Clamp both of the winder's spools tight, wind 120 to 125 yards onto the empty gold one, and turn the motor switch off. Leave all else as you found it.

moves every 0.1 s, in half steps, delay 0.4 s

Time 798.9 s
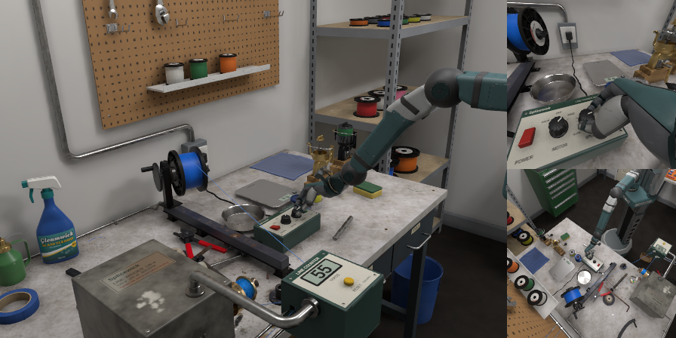C521 R530665575439577483480507598013t516526624i516563625m507545563e615556523

hold
hold
hold
hold
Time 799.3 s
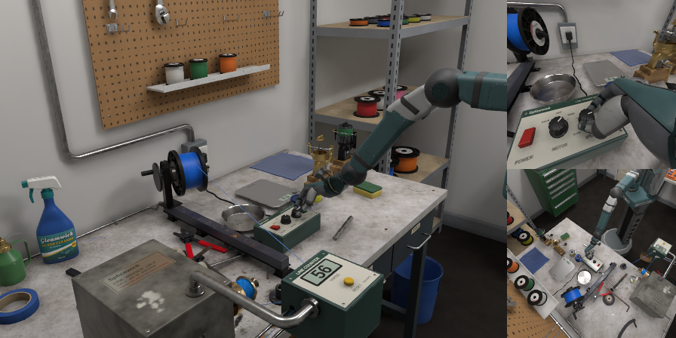C521 R530665575439577483480507598013t516526624i516563625m507545563e615556523

hold
hold
hold
hold
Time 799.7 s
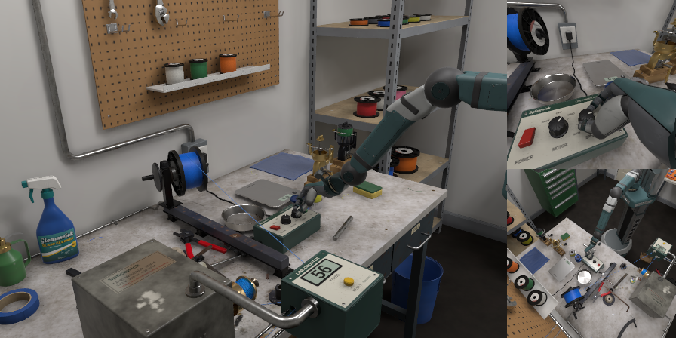C521 R530665575439577483480507598013t516526624i516563625m507545563e615556523

hold
hold
hold
hold
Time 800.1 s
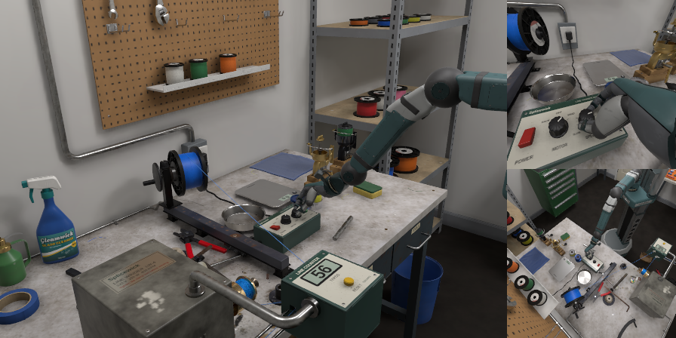C521 R530665575439577483480507598013t516526624i516563625m507545563e615556523

hold
hold
hold
hold
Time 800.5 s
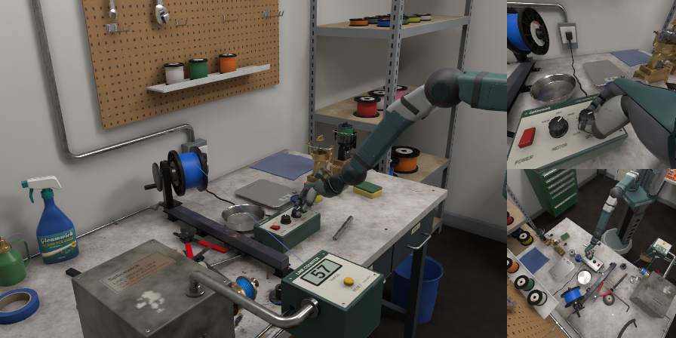C521 R530665575439577483480507598013t516526624i516563625m507545563e615556523

hold
hold
hold
hold
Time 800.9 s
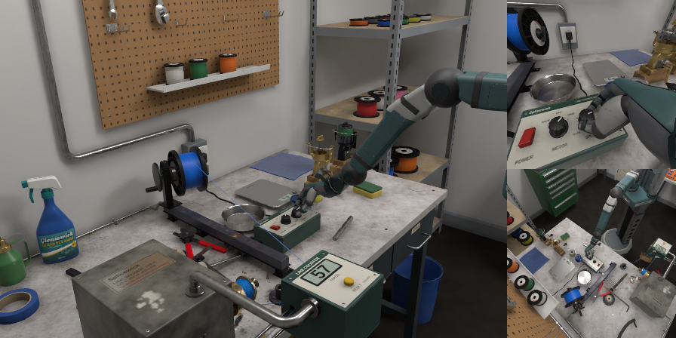C521 R530665575439577483480507598013t516526624i516563625m507545563e615556523

hold
Rt504538483i505472488
hold
hold
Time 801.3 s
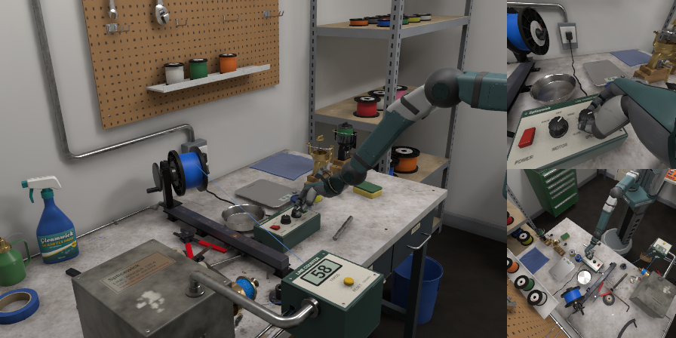C521 R530665575439577483480507598013t516526624i516563625m507545563e615556523

hold
hold
hold
Rt504537484i505473489
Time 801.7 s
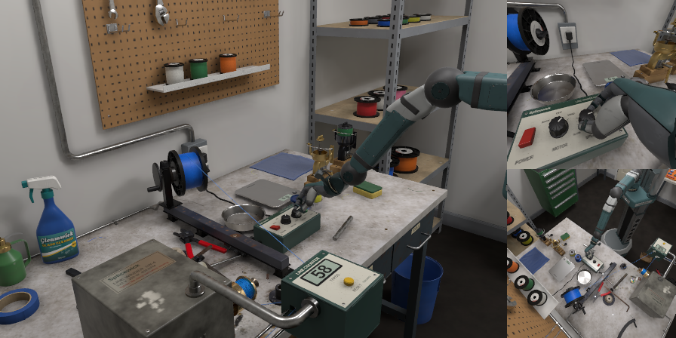C521 R530665575439577483480507598013t516526624i515563624m507545563e615556523

hold
hold
hold
hold
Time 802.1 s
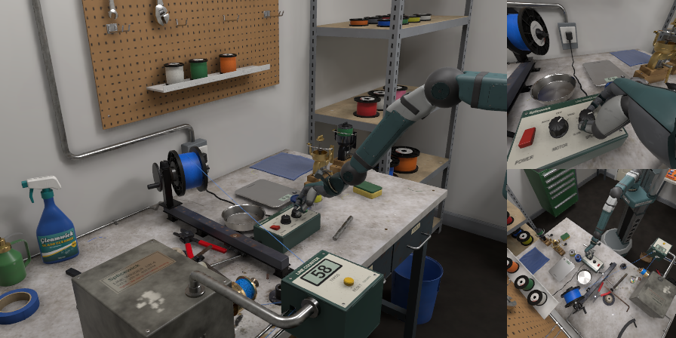C521 R530665575439577483480507598013t516526624i515563624m507545563e615556523

Ri505474489
Rt504536484
hold
Rt504537484i505473489
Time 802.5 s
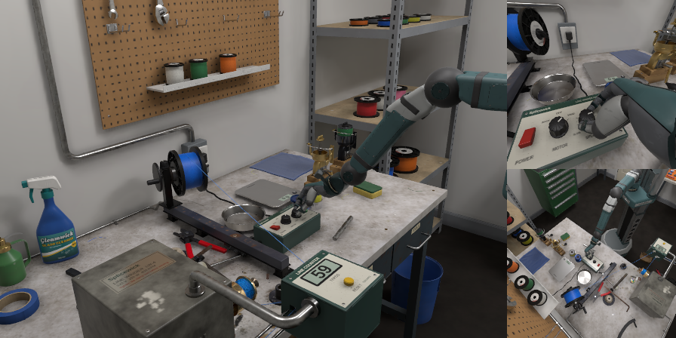C521 R530665575439577482480507598013t515526624i515563625m507545563e615556523

Rt504538483i505472488
Rt505539482
hold
Rt505539481i504470486
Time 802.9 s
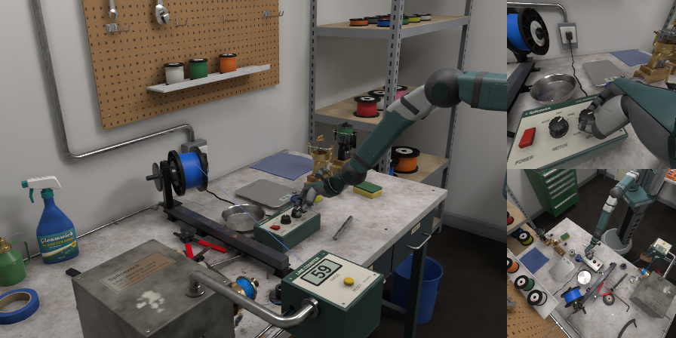C521 R530665575439577482480507598013t515526624i515563625m507545563e615556523

Rt505541480i504468485
Rt506542479i505467484
Ri505468485
Rt507541480
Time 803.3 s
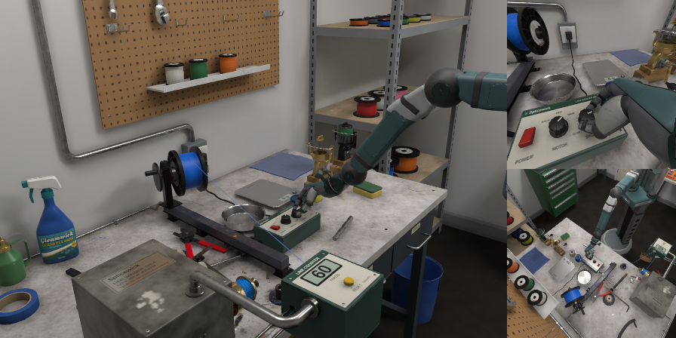C521 R530665575439577482481507598013t515526624i517564625m507545563e615556523

hold
Rt506540481i505469486
hold
hold
